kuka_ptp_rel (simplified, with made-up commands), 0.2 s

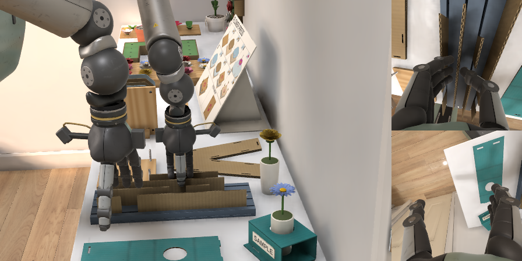R joints -36 135 21 115 -54 22 55, 475 -362 225, 0 0 -100, 0 100 0, 126, tips 0 -75 145, 23 74 147, 0 74 147, -23 74 147. L joints 102 -1 -129 86 -60 16 -83, 516 34 72, -2 14 -99, 20 -97 -14, 12, tips 0 15 145, 23 -14 147, 0 -14 147, -23 -14 147. Torso joints 753. Camera 776 -1331 771, -15 91 -39, 99 15 -3

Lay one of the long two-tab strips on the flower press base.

L: PTP_REL {A1 -1.02, A2 0.15, A3 0.67, A4 -0.64, A5 -0.76, A6 -0.77, A7 -0.59}
L: GRIP(11.9)
